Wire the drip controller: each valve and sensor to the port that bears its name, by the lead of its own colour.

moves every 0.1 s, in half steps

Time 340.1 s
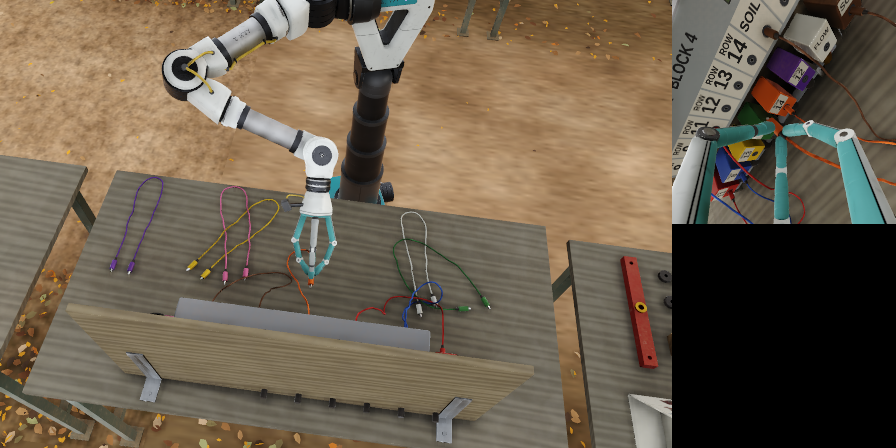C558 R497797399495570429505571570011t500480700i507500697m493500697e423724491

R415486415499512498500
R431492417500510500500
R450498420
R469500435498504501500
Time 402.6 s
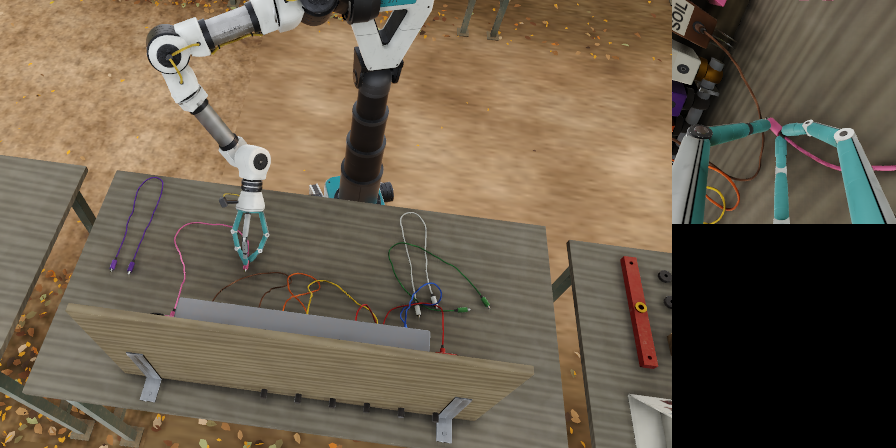C558 R452848438494571430506571571015t500473699i508499697m493499697e409727519

R508392488
R510386454
R509390431500502500500
R511396417
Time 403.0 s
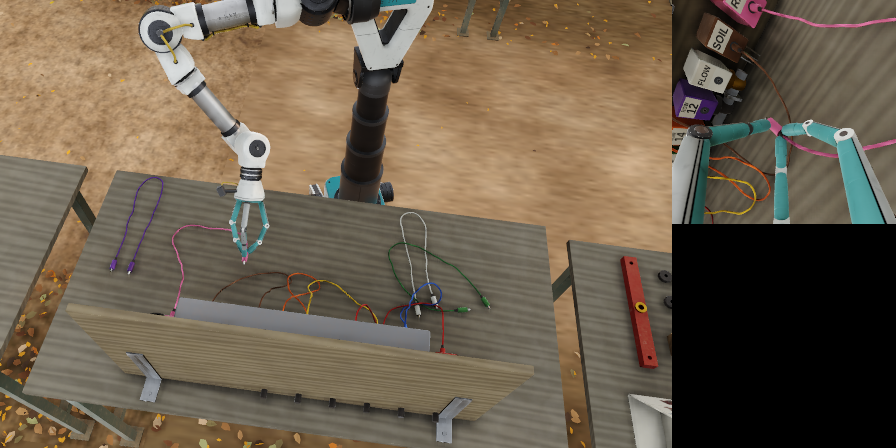C558 R453830432494571430506571571015t500473699i508499697m493499697e405719526

R512400409498502501500
R511402407498502501500
R511404404498504501500
R510408400
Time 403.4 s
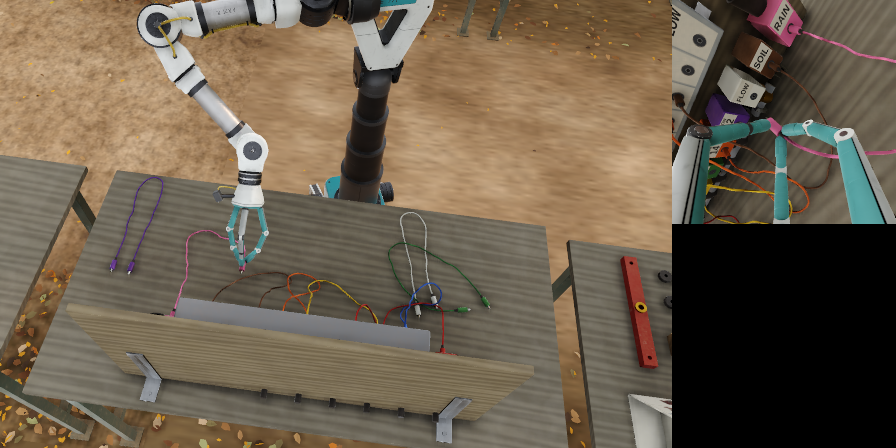C558 R454814416493571430507571570015t500473699i508499697m493499697e406718525

R511414397
R508422394498502501500
R505432394
R503448401
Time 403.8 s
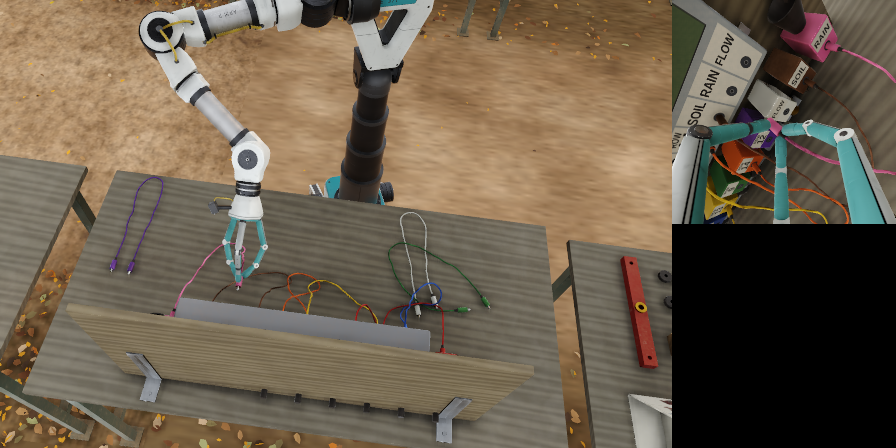C558 R455801398492571430508571570015t500473699i508499697m493499697e408720517

R500464410e522502447
R500480429
R499488447
R499496470
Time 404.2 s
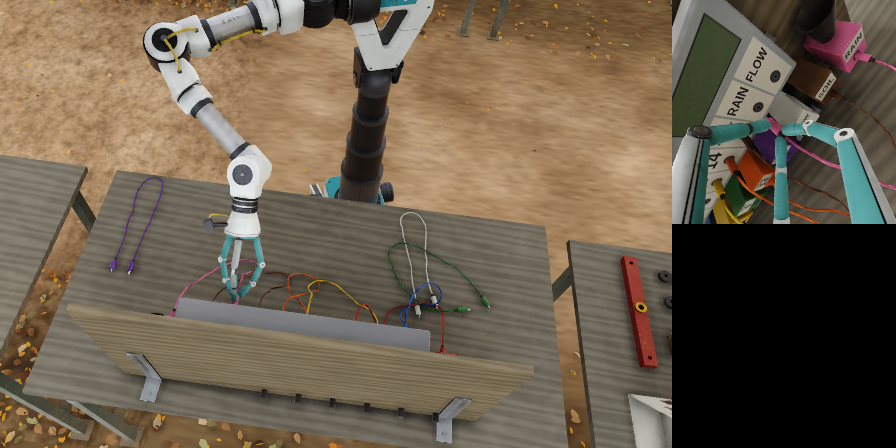C558 R455797384491570430508571570015t500473699i508499697m493499697e412720508

hold
hold
hold
hold
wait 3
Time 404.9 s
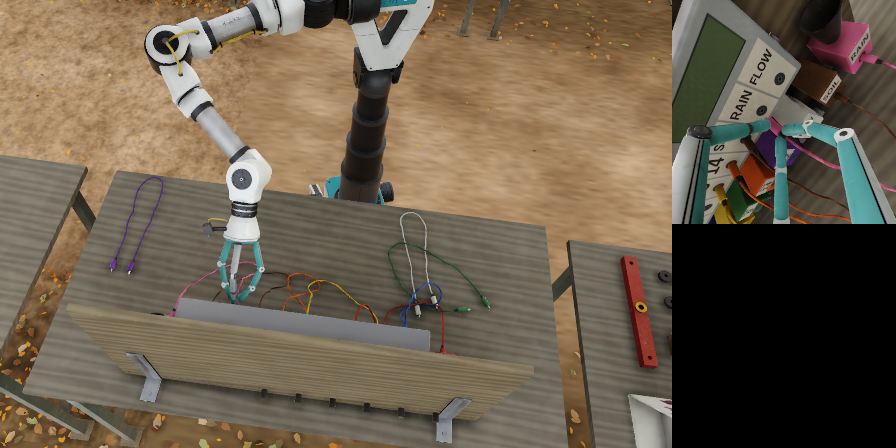C558 R455797382491570429508571570015t500473699i508499697m493499697e413720507

R502496506
hold
hold
hold
hold
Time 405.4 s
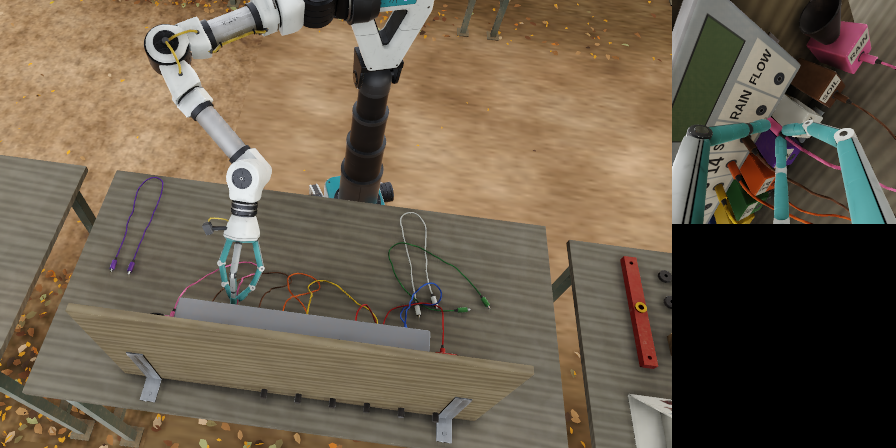C558 R455797383491570429508571570015t500473699i508499697m493499697e413720507

R500498497502502499500
R499500493504502499500
R501500489506502498500
R501500489507502499500
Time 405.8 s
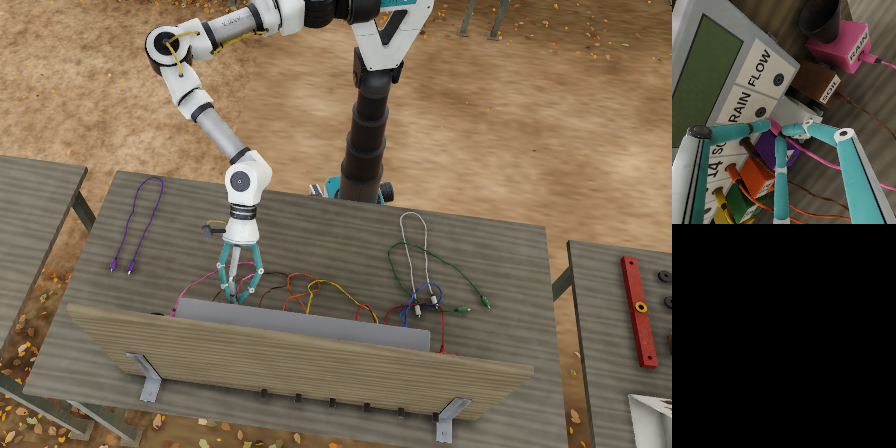C558 R454798381491572431509569571015t500473699i508499697m493499697e413720506

R501498489
R500498490504502499500
R498498488503502500500
R498496488
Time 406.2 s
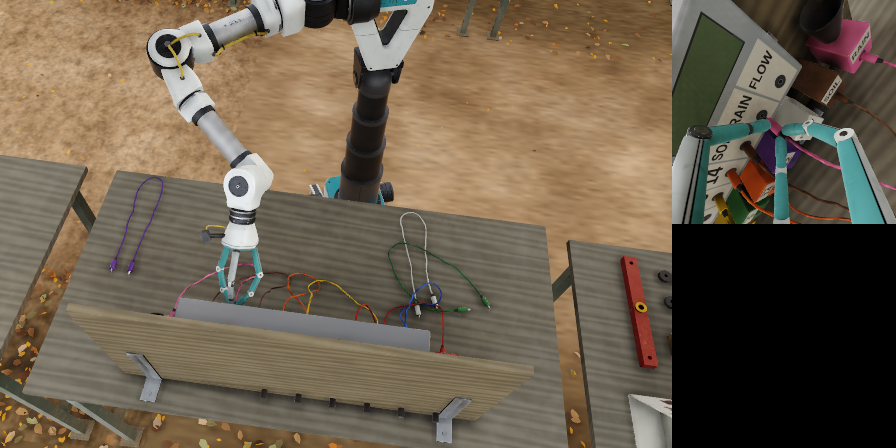C558 R454798379491574433510567573015t500473699i508499697m493499697e415721504

R500494487
R500494487
R502492486
R500490484
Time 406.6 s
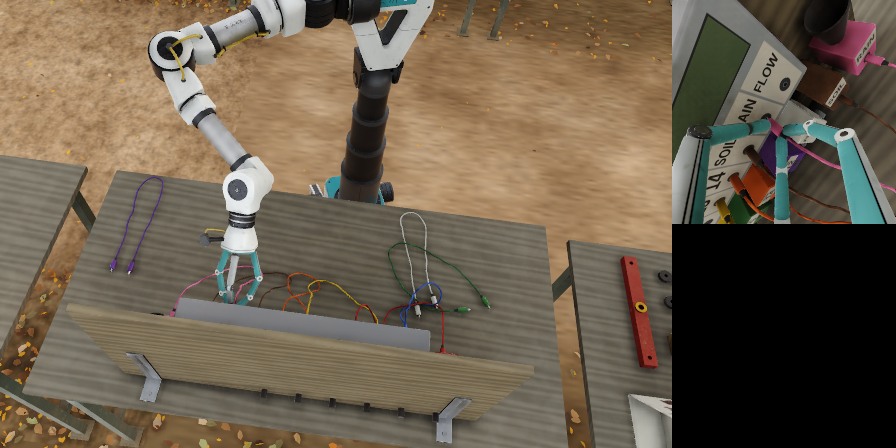C558 R454798377491574433510567573015t500473699i508501697m493501697e416721502

R499488480
R500488477
R500488474
R500488474
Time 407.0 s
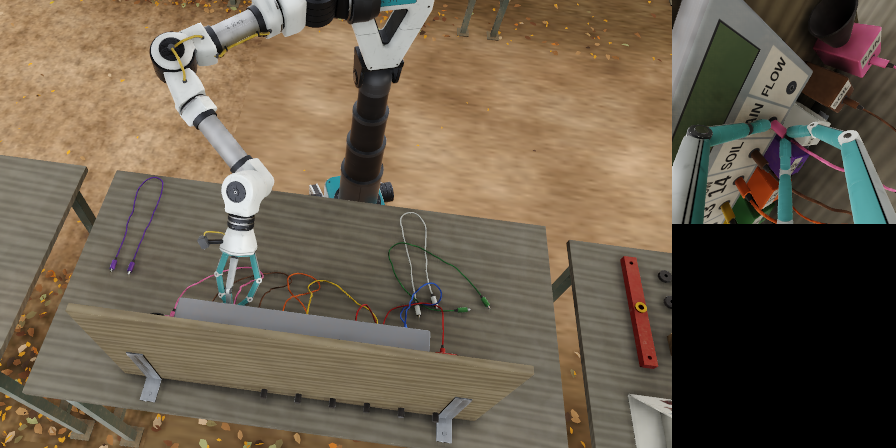C558 R454796375491574434510567574019t500473699i508506698m493506697e417721500

R499488473
R499492476
R498490478t500499501
Rt500496502
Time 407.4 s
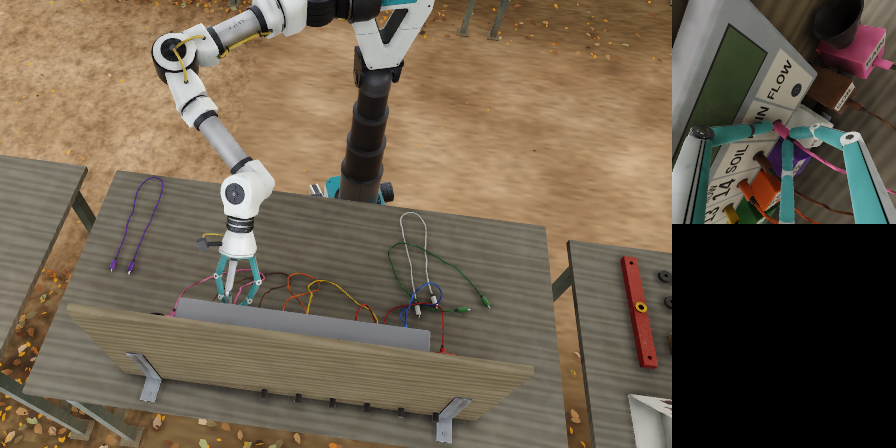C558 R454796373491575434510567574020t500477698i508510698m493510697e418721498

Rt500493503
Rt500489504
hold
hold
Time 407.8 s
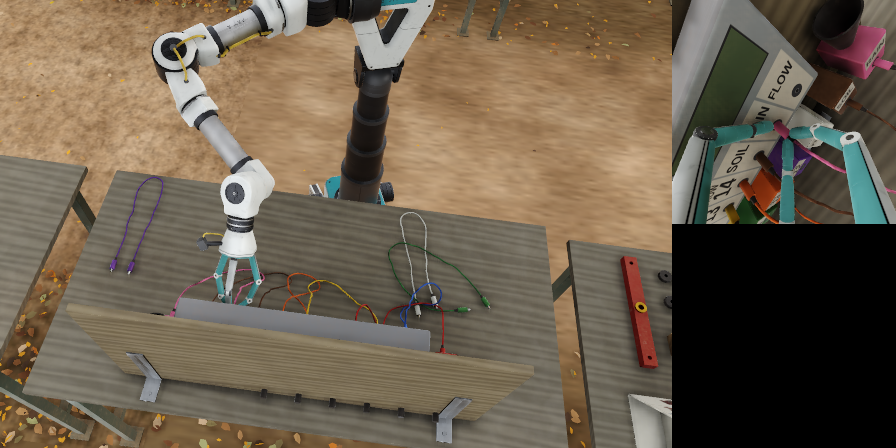C558 R454795373491574434510567574019t500477700i508510698m493510697e418721498

R499502493t500493499
R501508504t500489499
R503512513t500487498
R503510520t500488500i481491493m518491493
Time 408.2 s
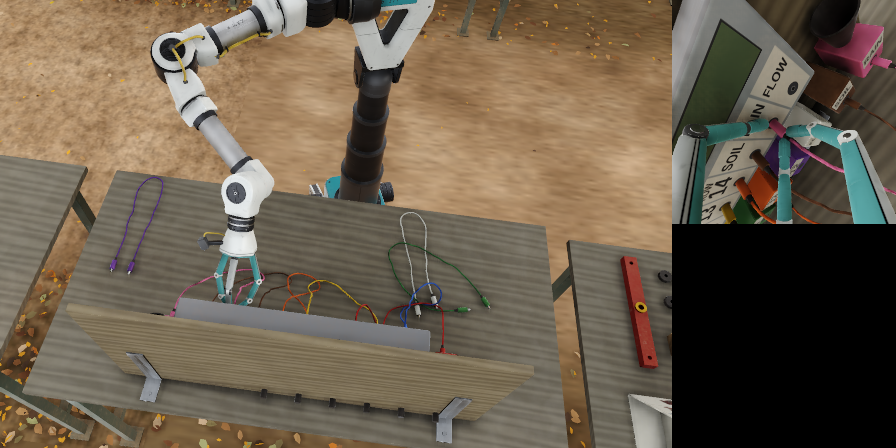C558 R454797374491574433510567573019t500469698i508504697m493503697e417721500

R504506518t500492501i481496493m519495493
Rt500500503i482500494m518499493
hold
hold
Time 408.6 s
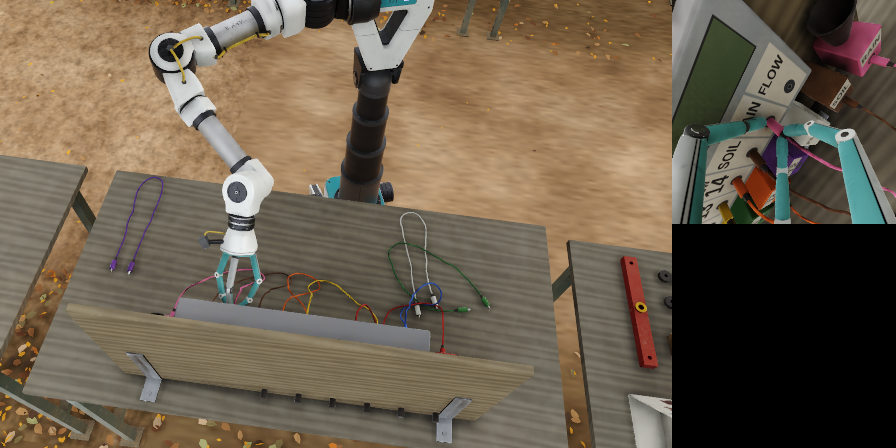C558 R454798375491574433510568573019t500467700i508501697m493501697e416721501

hold
Rt500502500
Rt500508499i503505502m496505503
Rt500514499
Rt500506498i496501500m502501501
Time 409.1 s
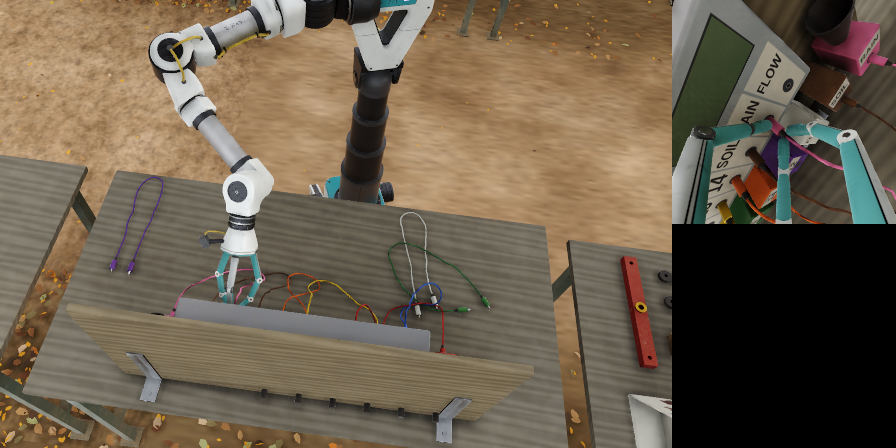C558 R454798376491574433510567573017t500478700i510505699m490505699e416721501

Rt500507500i507505501m493505501
R501498502t500503500i507504501
Ri508505501e500512503
Re499522506
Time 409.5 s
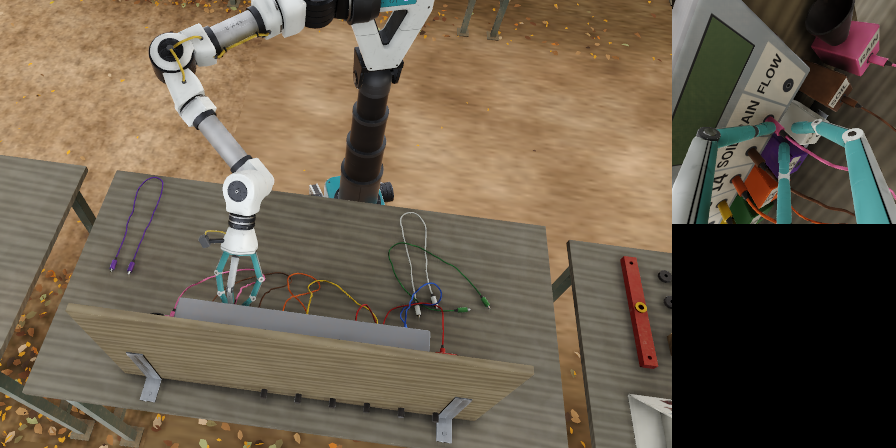C558 R454798376491574433510568573025t500480700i516509700m485509700e416721501

Ri501500500
Rt500502500e501528504
Re499528508
Ri499500500e501532507
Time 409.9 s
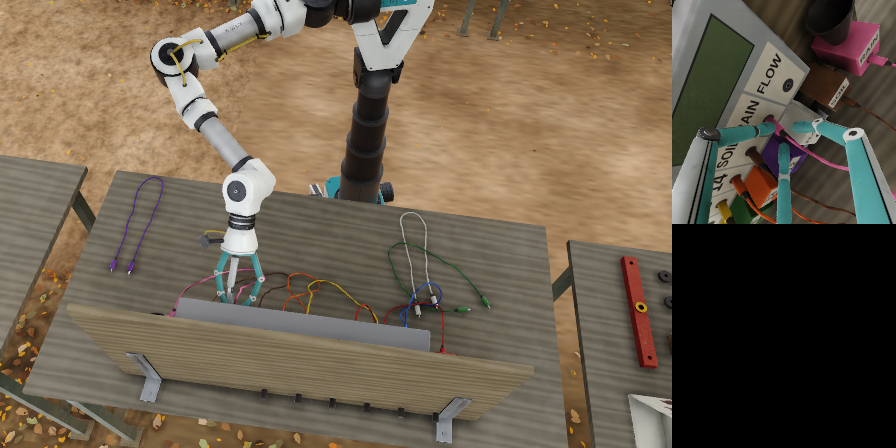C558 R454798376491574433510567573025t500481700i517509700m484509700e416726502

Rt500502499e501530507
Re502532506
Re504532505
Re502530509
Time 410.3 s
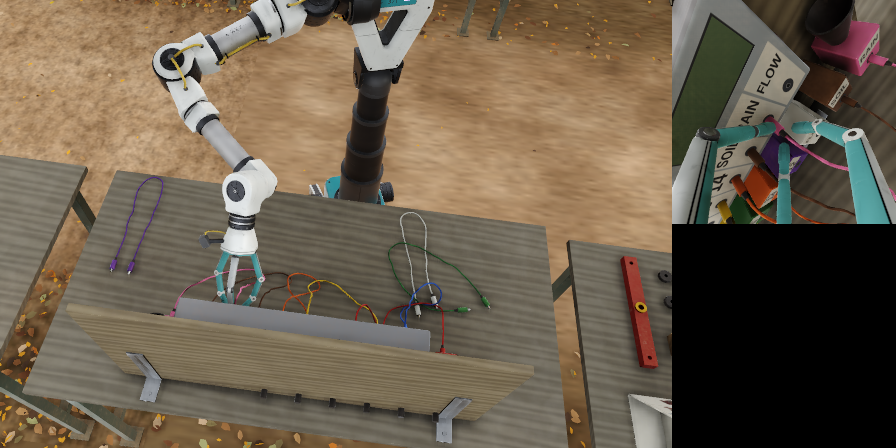C558 R454798376491574433510567573025t500481699i516509700m484509700e416731503

R503492513t500503500
R504484525
R505474545
R505466565
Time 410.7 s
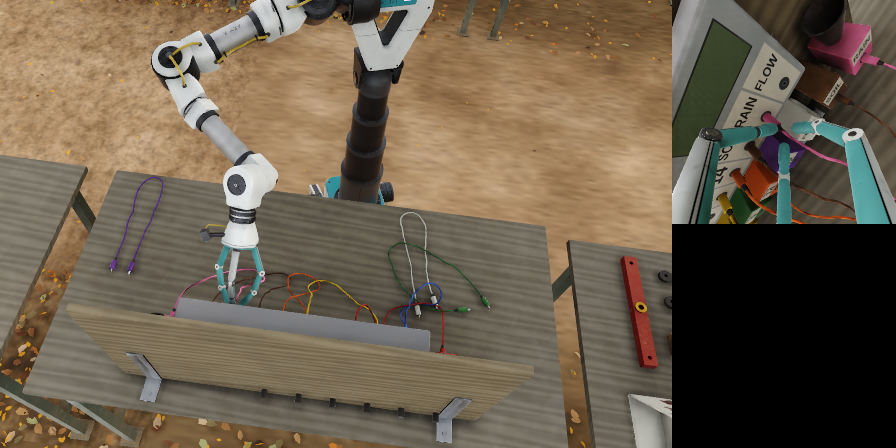C558 R454796380490574433510567573023t500484699i516509700m484509700e415731506

R506464592t500499500
R505470613t500498500
R502482628
R497496635
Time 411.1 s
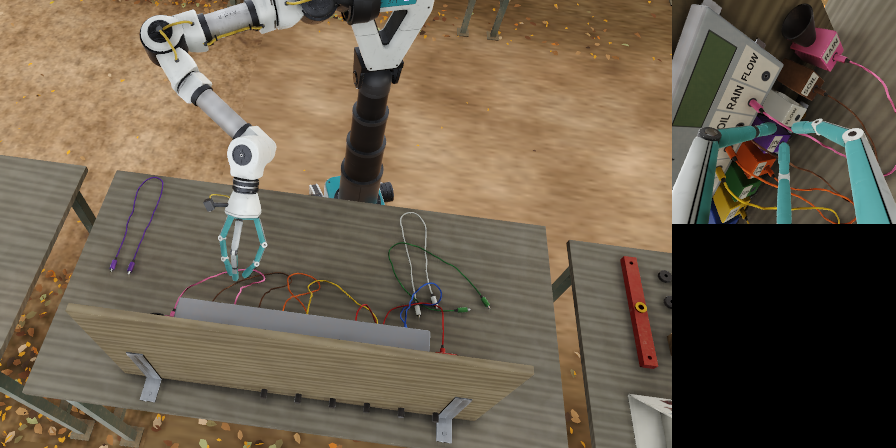C558 R455791399490573433510568573024t500482699i516509700m484509700e409722517

R482512632499500498500
R464526625
R441536613
R424540601500498500500
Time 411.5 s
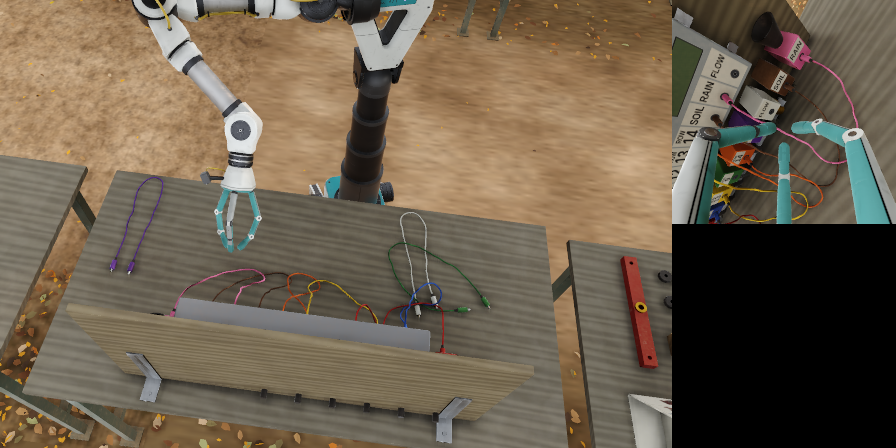C558 R448796419490573432510569572024t500482699i516509700m484509700e404706531

R410544586
R400546577500498500500
R393546567
R389548563
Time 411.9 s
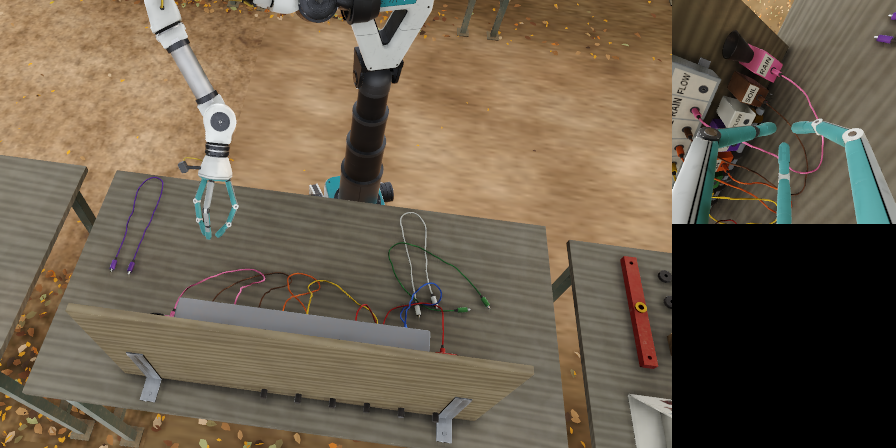C558 R431804431491572432510569572024t500482699i516509700m484509700e404695542

R386548559500498500500e495508565
R387548557e493526569
R387548557497498500500e493542575
R388548555e494556576
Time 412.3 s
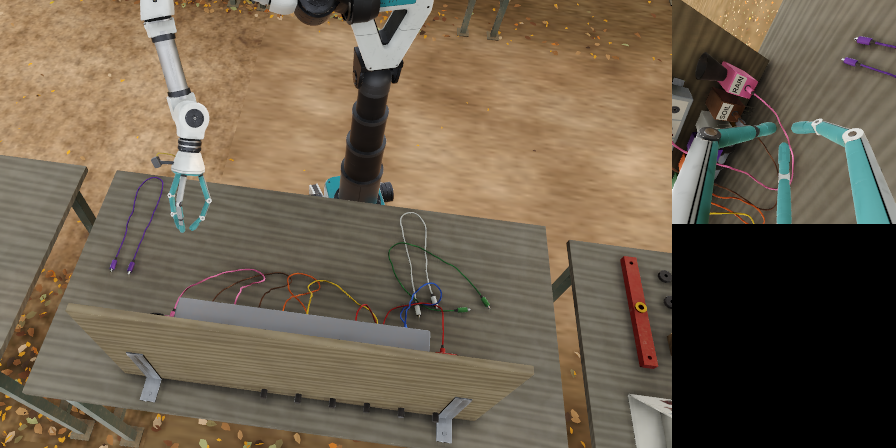C558 R411812441491571430509570571024t500482699i516509700m484509700e403697553

R390548554e497578587
R394548550
R398550548
R400554544500500500500
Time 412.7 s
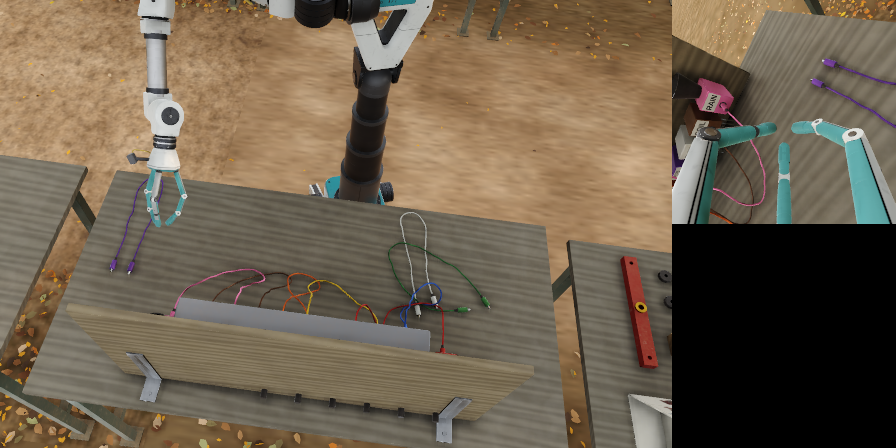C558 R392821449491571430509570571024t500482699i516509700m484509700e404710568

R402560537
R407566525
R426568510
R450562491e523618490
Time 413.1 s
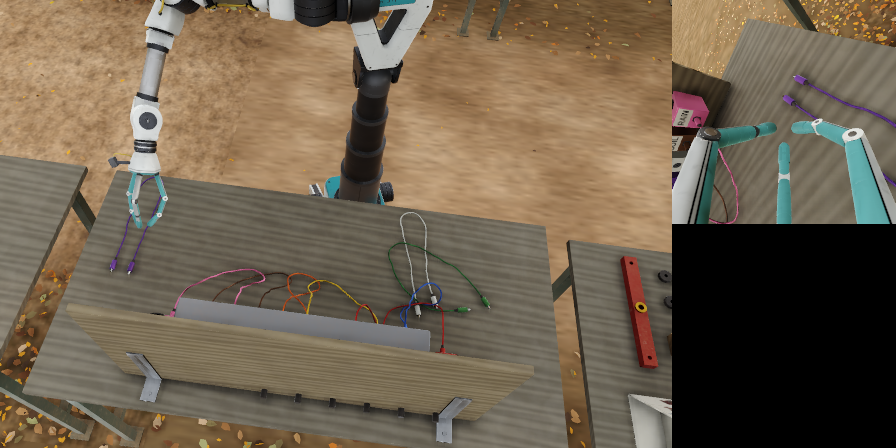C558 R377833454492571430509570570024t500482699i516509700m484509700e407731577

R473546485
R489524489
hold
hold
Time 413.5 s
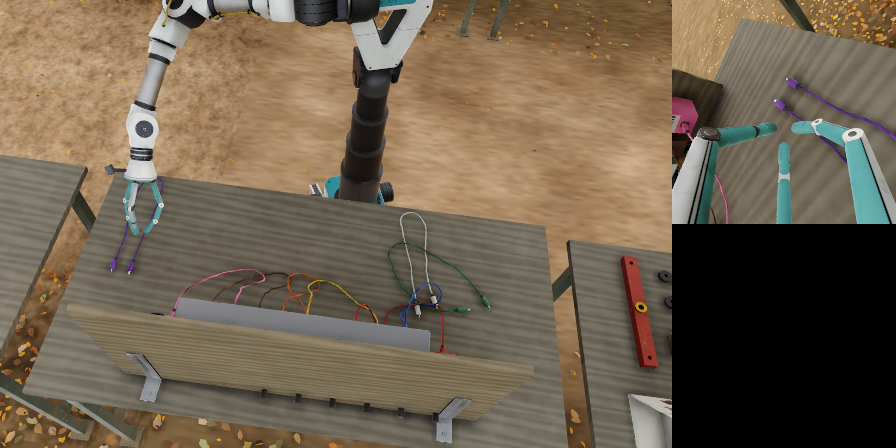C558 R374837452492571430509570570024t500482699i516509700m484509700e409741576

hold
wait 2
R503496498
R505496496
hold
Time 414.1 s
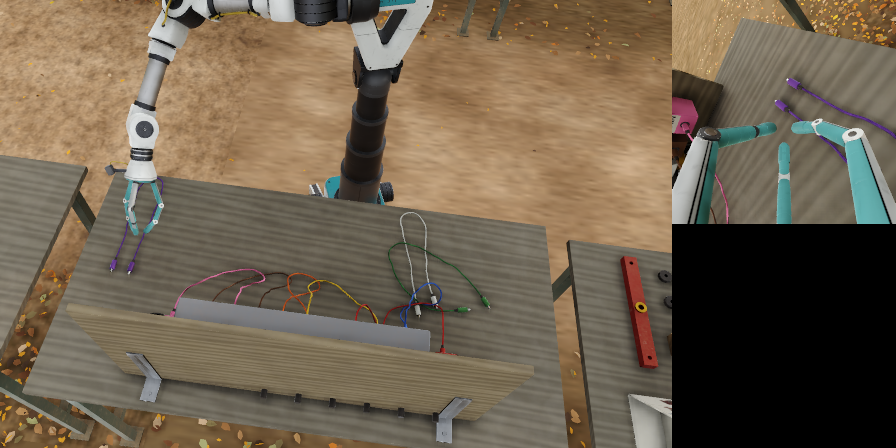C558 R374837452491571430509570570024t500482699i516509700m484509700e409740576

R503496498
hold
hold
R495504478498498501500t500505500i495497500m505497500e516558485
R489514457e528594470
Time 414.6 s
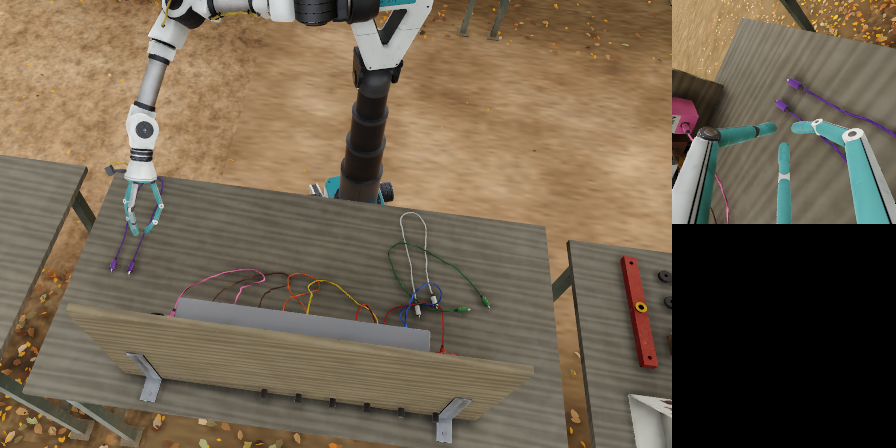C558 R374837451492571430509571570022t500483699i515509700m485509700e409741575

R480526436t500505500e540626448
R478536431t500510497i487493495m513492495e547628427
R480544436t500501500i500499500m500499500e551620419
R487550449i502501501e551604419
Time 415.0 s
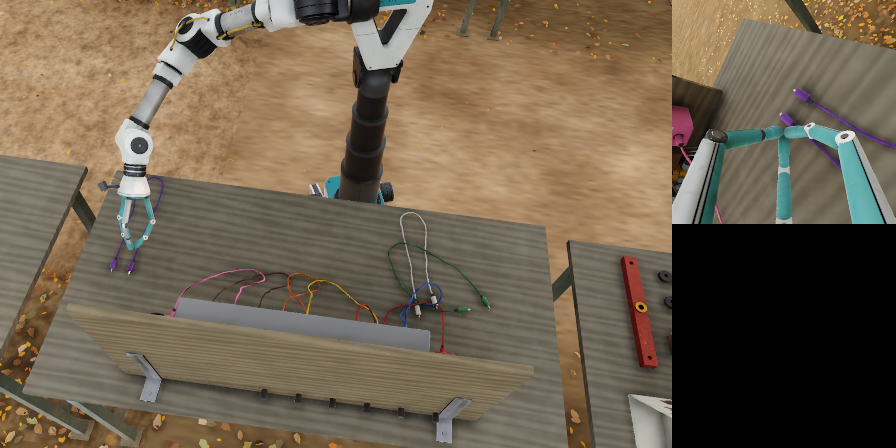C558 R370843440492570429508571570001t500492698i506503697m494503697e416761566

R494550464e545582431
R500546477m498502501e538562442
R502536486e529544456
R502524493e521530465
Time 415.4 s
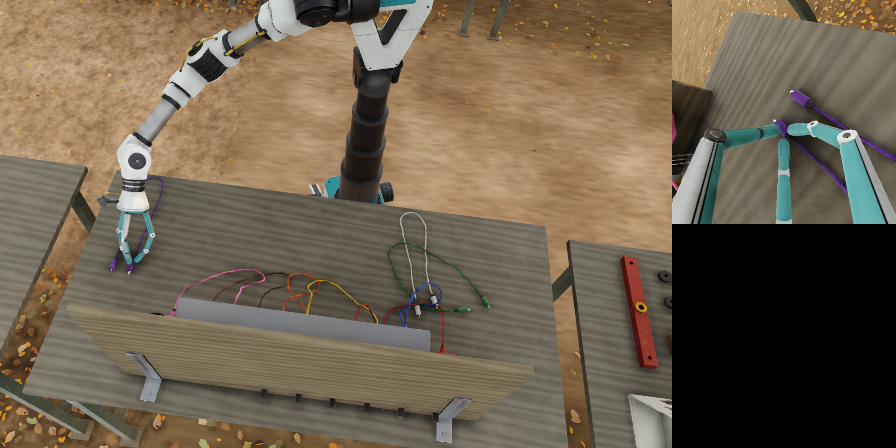C558 R369852435492571430508571570012t500488699i511506700m489506700e423773558

R503512498
R503504500
Ri500501500
hold
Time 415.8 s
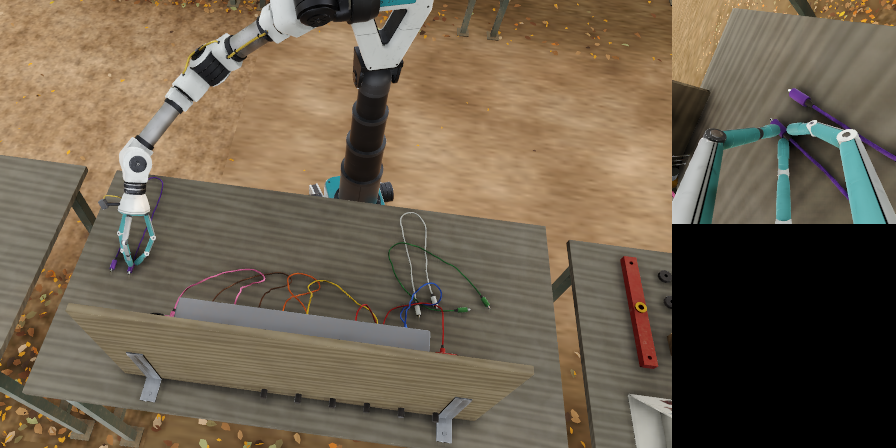C558 R369853434492570429508571570011t500487699i511505699m490505699e424774556

Ri500502500m499502500
Ri500503500
Rm498503500
Rm498503501
Ri500503501
Ri500504501m498503501
Rm498504501
Ri500504501
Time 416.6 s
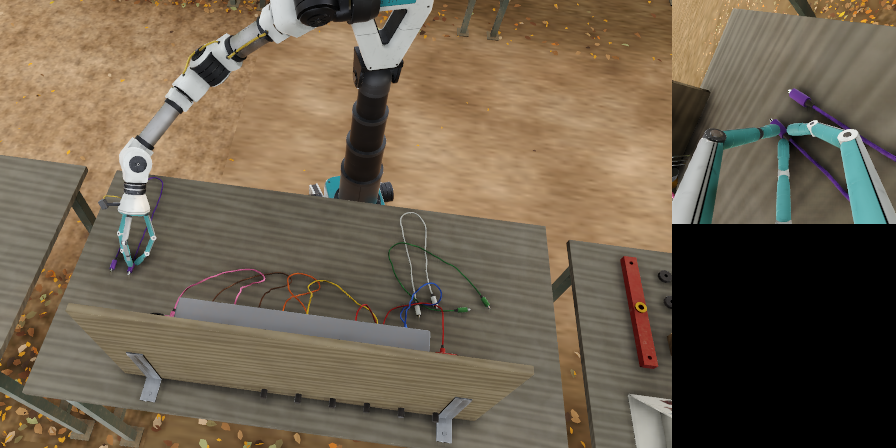C558 R369853434492570429508571570012t500487699i511505699m489505699e424775556

Rt500493500i495498501m505498501
Rt500487500i477488489m523488489
hold
Rt500498500i480493490m520493490
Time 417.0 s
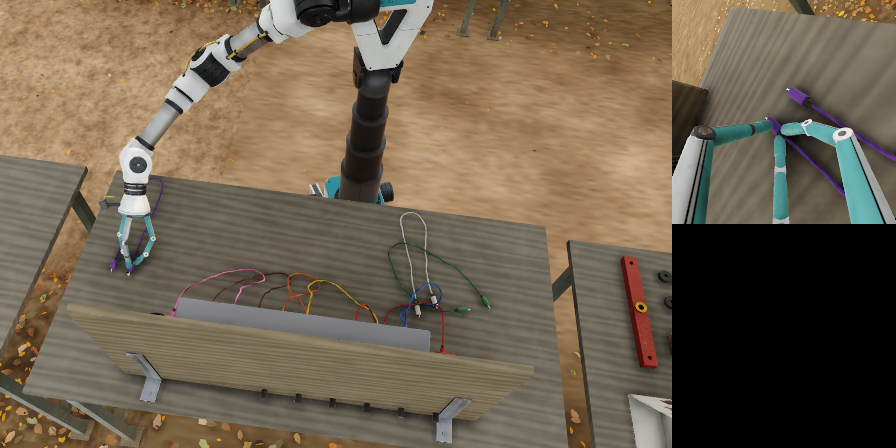C558 R369854434492571430508571570014t500475699i507497697m493497696e424775556

Rt500504500i482500493m518500493
hold
Rt500503500i482501494
hold
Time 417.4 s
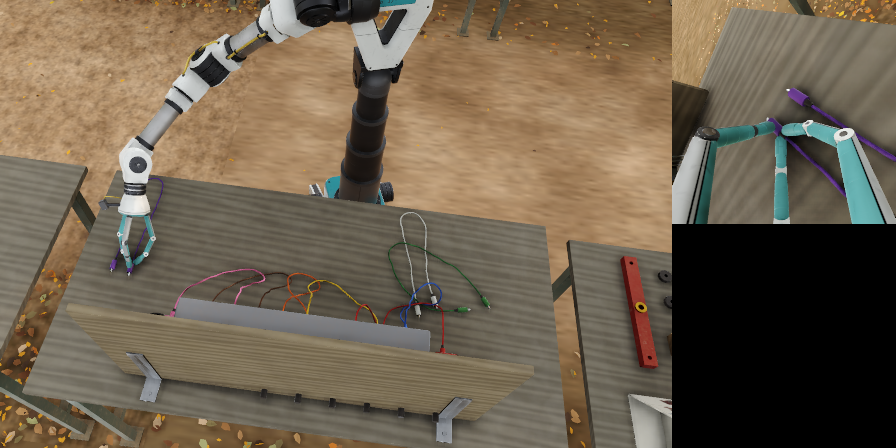C558 R369854434492571430508571570011t500480700i508499697m493500697e424775556

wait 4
R502496503
hold
hold
hold
R505476506
